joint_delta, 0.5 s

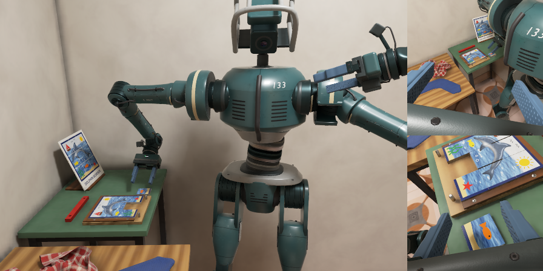R joints -16 93 -111 104 -92 -88 -13, 21 -494 883, 77 3 -63, 5 -100 0, 69. L joints 52 51 -6 114 -39 91 -49, 309 179 1329, -23 -92 -32, -89 33 -32, 110. Torso joints 478. Base. Camera 1142 101 1425, -93 -26 -27, -27 96 -3

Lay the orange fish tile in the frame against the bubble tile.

R495482505407399521495500 B500500500
